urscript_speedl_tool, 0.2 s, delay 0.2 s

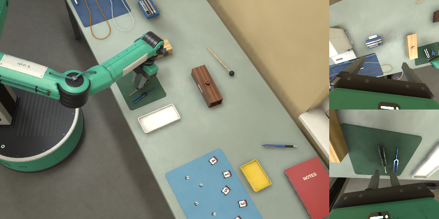R -70 1330 819, -27 92 -26, 71 1 -71, 29. L -36 1089 1187, 0 100 0, -1 0 -100, 110. Camera 1377, 3 89 46, 100 -3 0

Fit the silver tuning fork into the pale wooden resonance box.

speedl(in_tool([0.000, 0.000, 0.000, 0.01, -0.01, 0.02]), a=5) # right
rq_move(188) # right
speedl(in_tool([0.000, 0.000, 0.000, 0.00, 0.00, 0.00]), a=5) # left
rq_move(0) # left
